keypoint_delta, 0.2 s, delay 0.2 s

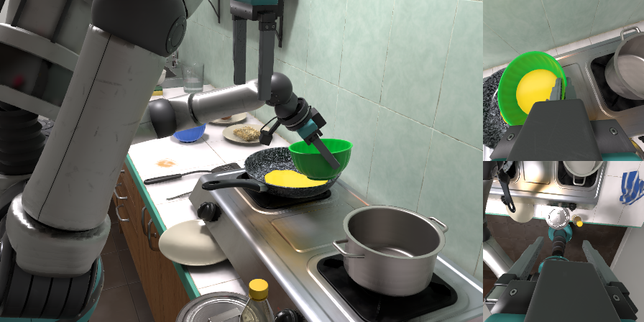R 18 187 696, 0 100 0, 39 0 -92, 80. L 212 435 960, 61 77 17, 20 5 -98, 6. Camera 691, 1 41 91, 100 -1 0

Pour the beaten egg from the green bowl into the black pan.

R500500500 L499489529517486496515493483
